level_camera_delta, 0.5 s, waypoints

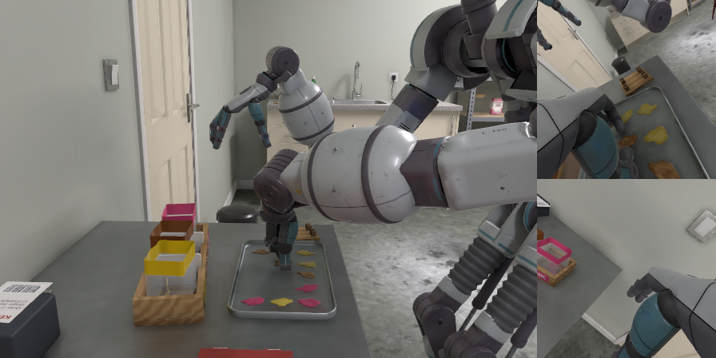R -75 209 1194, 0 100 0, -99 0 -10, 119, tips 21 -14 152, 30 130 154, 6 130 155. L 28 411 848, 0 100 2, 16 2 -99, 13, tips 24 -34 133, 26 -82 135, 9 -54 93. Base. Camera 418, 0 26 97, 100 0 0

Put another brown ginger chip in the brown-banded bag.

R500500500 L501504500500500500492t500495500i500508500m500500500 B500500500
